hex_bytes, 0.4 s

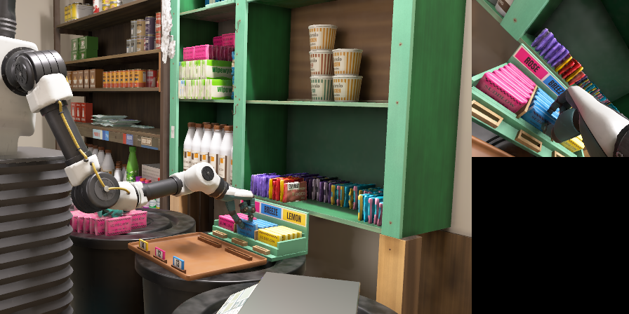R 40 371 1576, 34 94 9, 76 -33 56, 8, tips 15 30 124, 15 61 125, 7 45 62, -10 42 56, -22 42 51. Base. Camera 1087, 0 11 99, 100 -2 0

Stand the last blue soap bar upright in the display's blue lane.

7F281D7A5800800800DE87FF7EA8027FD822800800800800800800800800800800800800800
